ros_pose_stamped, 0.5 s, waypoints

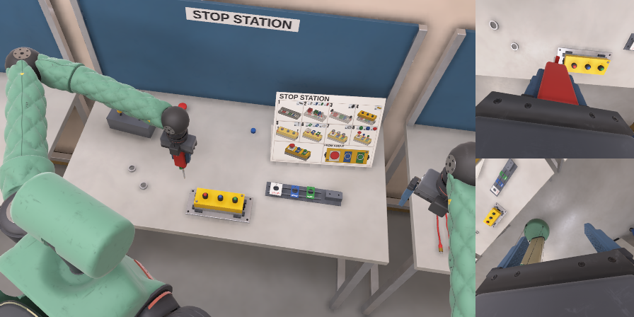R 604 -533 648, 0 0 -100, 0 -100 0, 110. L 562 203 257, 0 0 -100, 35 -94 0, 42. Base. Camera 1 -429 1525, 45 31 -84, 59 -80 2
right_pose: {position: {x: 0.6044, y: -0.5334, z: 0.6478}, orientation: {x: -1.000, y: 0.000, z: 0.001, w: 0.001}}
right_gripper: {position: 0.1100}
left_pose: {position: {x: 0.5619, y: 0.2033, z: 0.2566}, orientation: {x: -0.984, y: -0.176, z: -0.001, w: 0.002}}
left_gripper: {position: 0.0418}
base: {forward: 0.0000, left: 0.0000, turn_left: 0.000}

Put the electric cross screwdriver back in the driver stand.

right_pose: {position: {x: 0.6050, y: -0.5342, z: 0.6485}, orientation: {x: -1.000, y: 0.000, z: 0.001, w: 0.001}}
left_pose: {position: {x: 0.5334, y: 0.1211, z: 0.2341}, orientation: {x: -0.984, y: -0.176, z: 0.000, w: 0.001}}
left_gripper: {position: 0.0309}
